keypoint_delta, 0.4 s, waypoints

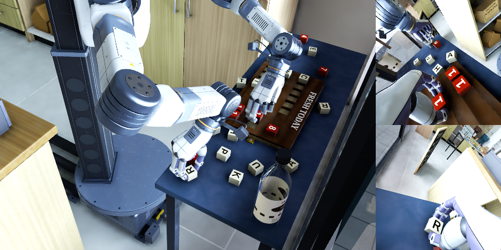R 26 806 657, 0 100 0, -82 0 -58, 27, tips 15 25 124, 24 68 125, 6 67 125, -10 41 66, -22 39 59. L 236 794 882, 0 100 -2, 57 2 82, 35, tips 15 -22 124, 24 -72 126, 6 -71 125, -11 -43 56, -22 -42 51. Base. Camera 1588, 2 69 72, 100 -3 0

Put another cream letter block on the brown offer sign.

R500496501486500488514500508t501520495i499490498m499490497r500500495l501501496 L500498500503500503497500496t500503500i500500500m500501500r500500500l501501501 B500500500
